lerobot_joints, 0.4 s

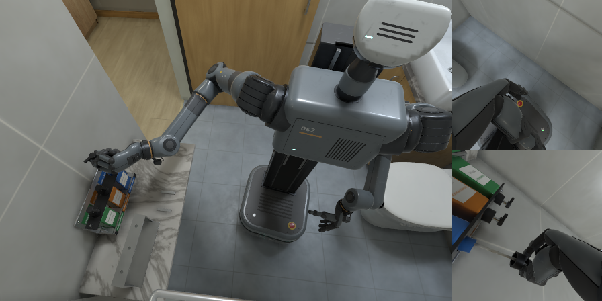R joints -51 40 29 118 -70 -43 45, 312 -663 1081, 5 -100 7, 94 7 34, 0, tips 17 35 123, 25 58 124, 6 45 63, -14 43 56. L joints -55 15 -8 118 -151 50 -109, 195 139 662, 11 -76 -64, -26 -64 72, 96, tips 17 13 122, 29 -106 123, 6 -107 125, -18 -107 121. Torso joints 655. Base. Camera 510 -174 1700, -46 -15 -87, -28 96 -2
{"right_j1.pos": -50.8, "right_j2.pos": 39.5, "right_j3.pos": 28.7, "right_j4.pos": 118.0, "right_j5.pos": -70.4, "right_j6.pos": -42.6, "right_j7.pos": 45.5, "right_grip.pos": 0, "right_thumb_x.pos": 16.5, "right_thumb_y.pos": 35.0, "right_thumb_z.pos": 123.2, "right_index_x.pos": 24.5, "right_index_y.pos": 58.2, "right_index_z.pos": 124.4, "right_middle_x.pos": 5.6, "right_middle_y.pos": 45.1, "right_middle_z.pos": 63.3, "right_ring_x.pos": -13.5, "right_ring_y.pos": 42.5, "right_ring_z.pos": 56.1, "left_j1.pos": -55.4, "left_j2.pos": 15.5, "left_j3.pos": -7.9, "left_j4.pos": 118.0, "left_j5.pos": -151.2, "left_j6.pos": 49.9, "left_j7.pos": -108.8, "left_grip.pos": 100, "left_thumb_x.pos": 16.9, "left_thumb_y.pos": 12.6, "left_thumb_z.pos": 122.0, "left_index_x.pos": 29.1, "left_index_y.pos": -106.0, "left_index_z.pos": 123.5, "left_middle_x.pos": 5.6, "left_middle_y.pos": -106.9, "left_middle_z.pos": 124.6, "left_ring_x.pos": -18.0, "left_ring_y.pos": -107.0, "left_ring_z.pos": 121.0, "t1.pos": 654.5, "forward.pos": 0.0, "left.pos": 0.0, "turn_left.pos": 0.0}

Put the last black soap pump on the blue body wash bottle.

{"right_j1.pos": -48.3, "right_j2.pos": 38.6, "right_j3.pos": 22.5, "right_j4.pos": 110.3, "right_j5.pos": -81.2, "right_j6.pos": -45.0, "right_j7.pos": 55.4, "right_grip.pos": 0, "right_thumb_x.pos": 18.5, "right_thumb_y.pos": 41.3, "right_thumb_z.pos": 121.6, "right_index_x.pos": 23.5, "right_index_y.pos": 51.7, "right_index_z.pos": 122.2, "right_middle_x.pos": 5.6, "right_middle_y.pos": 44.8, "right_middle_z.pos": 64.1, "right_ring_x.pos": -13.4, "right_ring_y.pos": 42.2, "right_ring_z.pos": 56.4, "left_j1.pos": -55.3, "left_j2.pos": 15.5, "left_j3.pos": -7.9, "left_j4.pos": 117.7, "left_j5.pos": -151.1, "left_j6.pos": 49.7, "left_j7.pos": -108.9, "left_grip.pos": 100, "left_thumb_x.pos": 16.8, "left_thumb_y.pos": 12.6, "left_thumb_z.pos": 122.0, "left_index_x.pos": 29.1, "left_index_y.pos": -105.9, "left_index_z.pos": 123.5, "left_middle_x.pos": 5.6, "left_middle_y.pos": -106.9, "left_middle_z.pos": 124.6, "left_ring_x.pos": -18.0, "left_ring_y.pos": -107.0, "left_ring_z.pos": 121.0, "t1.pos": 655.5, "forward.pos": 0.0, "left.pos": 0.0, "turn_left.pos": 0.0}
